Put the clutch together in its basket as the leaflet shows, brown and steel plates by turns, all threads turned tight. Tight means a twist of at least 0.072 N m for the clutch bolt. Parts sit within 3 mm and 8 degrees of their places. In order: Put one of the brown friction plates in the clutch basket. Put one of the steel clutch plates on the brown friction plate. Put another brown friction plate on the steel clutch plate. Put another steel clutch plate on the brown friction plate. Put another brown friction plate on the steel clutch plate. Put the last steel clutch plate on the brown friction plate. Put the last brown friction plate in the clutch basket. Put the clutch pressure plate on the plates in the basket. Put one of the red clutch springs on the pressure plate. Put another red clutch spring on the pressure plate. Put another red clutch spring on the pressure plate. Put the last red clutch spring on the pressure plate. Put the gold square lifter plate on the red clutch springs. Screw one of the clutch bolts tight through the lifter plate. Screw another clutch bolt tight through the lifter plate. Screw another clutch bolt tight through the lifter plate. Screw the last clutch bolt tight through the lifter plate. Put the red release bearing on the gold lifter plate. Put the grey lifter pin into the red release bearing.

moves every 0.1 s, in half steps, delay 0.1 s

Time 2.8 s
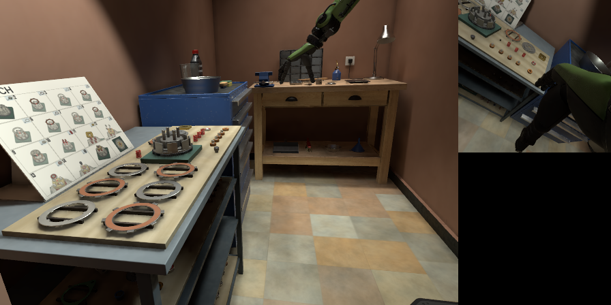C518 R563528535500600500402500520096t515488623i521606624m504606625r487607622e635428515

hold
Rm500498500
Ri498500500m500481499r500489501
Ri496500500m500456485r500458494
Ri495500500m502446462r502437467
Rm502461457r503451448
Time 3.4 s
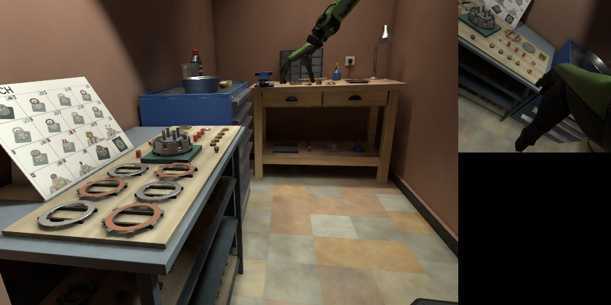C518 R563528535500600500402500520091t515488623i519605624m504582622r487588622e635428515

Ri498500500m502484470r502480459
Rr501497481
Rm500499494r500499493
Rt500501500i500499500m500500496r500500495
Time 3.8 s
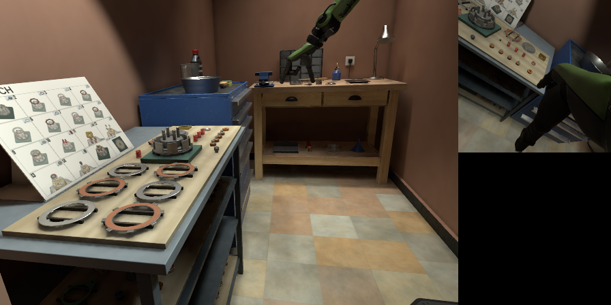C518 R563528535500600500402500520072t515488623i515605624m506544578r490540571e635428515

R499492514503504503500t500509501i500491501
R495480538506508510500t500514501i500488501r500501498
R495466562511512517500t500514499i500485495
R498456581515516521500t500512493i500486489
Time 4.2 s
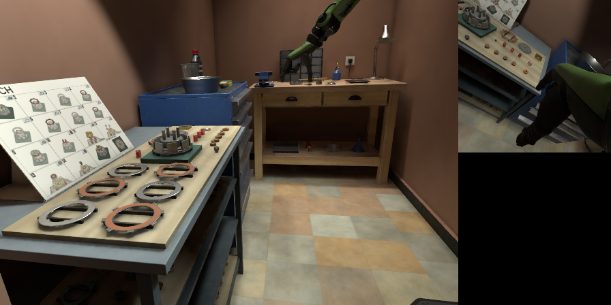C518 R563526539497600502403496523059t515497624i515596625m506544575r490540566e637429515

R504450591517520523500t500513485i500487483
R511450593515520521500t501510485i501489488
R517452591515522521500t501511489i501490494
R521452590517524520500t501511495i501491499
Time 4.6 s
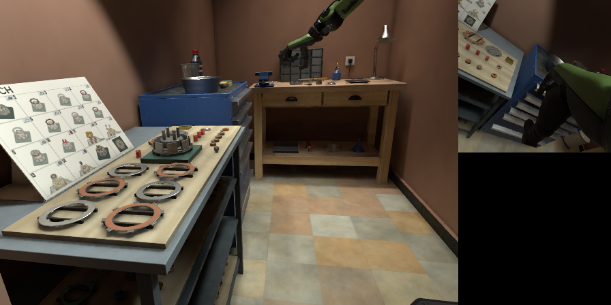C518 R563516558482597515409478534031t516514611i516577609m506544575r490540566e646430519

R529454590517524520500t501509498i501495500
R535458588516524518500t500502500i500497500
R542462587514524517500
R547464586516526515500t500499500
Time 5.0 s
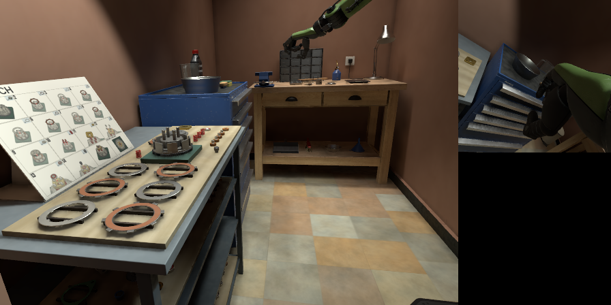C518 R569506579472591530420461546017t517524606i517569608m506544574r490540566e656434522

R554468583516528515500t500499500
R560472580513528515500t500505499i501494498m500500498r500500499
R566478578512530514500t500503500i500499500m501500500r500500501
R572484573510530512500t501505499i501495499m500500499r500500499
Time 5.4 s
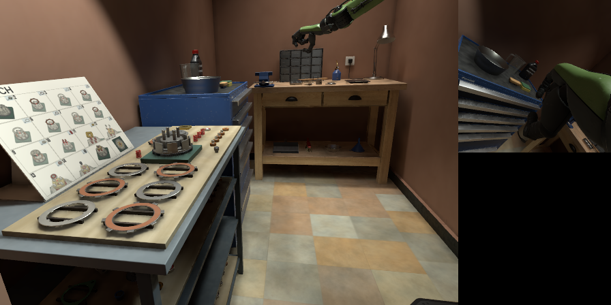C518 R580499598470584545436447556016t517524606i517567607m506544574r490540566e665440524

R577490569510530512500t500500501i499502501m500500501r500500501
R581494565509532511500
R586502561508532509500
R588510554506532508500i500501500
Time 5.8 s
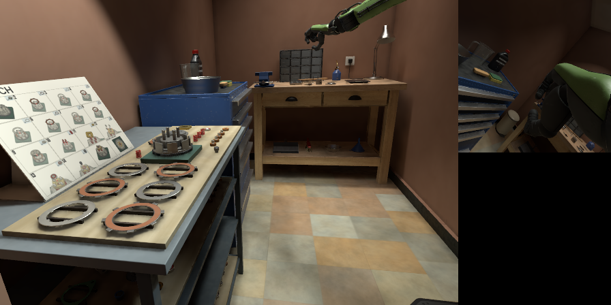C518 R597496614474578557456438564013t517527607i517566608m506544574r490540566e672447525

R590518547505534506500t500500499
R592526543502534506500
R591532536501534504500
R591540527500534503500
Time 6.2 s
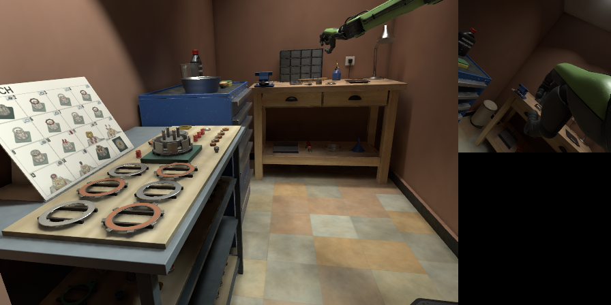C518 R617500625485575565476434571014t517526606i517567608m506544574r490540567e678457525

R591548520498534504500
R588554514497532503500
R585560507494532500500
R580566498493532501500
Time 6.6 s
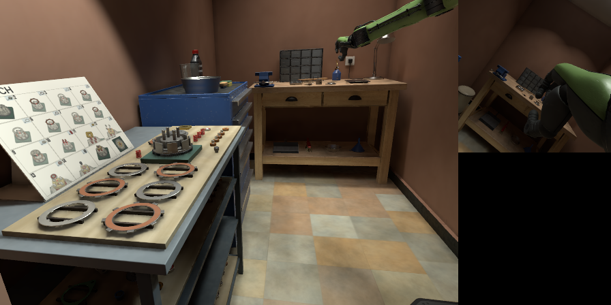C518 R638510630499575566496434575014t517526606i517567608m506544574r490540567e682467524

R575570489492532499500
R571574485490530498500
R564578477489530499500
R559580471486528499500
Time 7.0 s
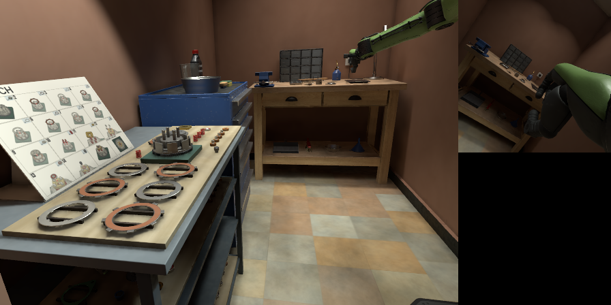C518 R655526628514580559514439578014t517526606i517567608m506544574r490540567e683478521

R551582464485526497500
R545584457483526496500
R538584452483524496500
R533584449482522497500
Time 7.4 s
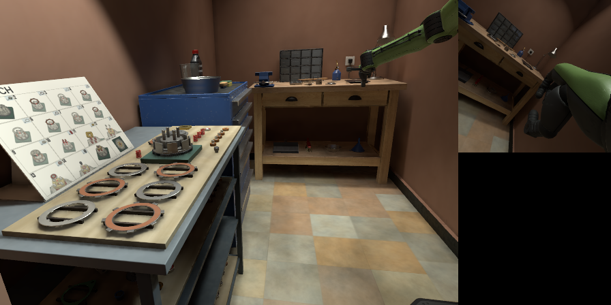C518 R667544620526585545529448580014t517526606i517567608m506544574r490540567e681489518

R526582444481522496500
R521582438481522496500
R514580433481520496500
R509578430478518495500
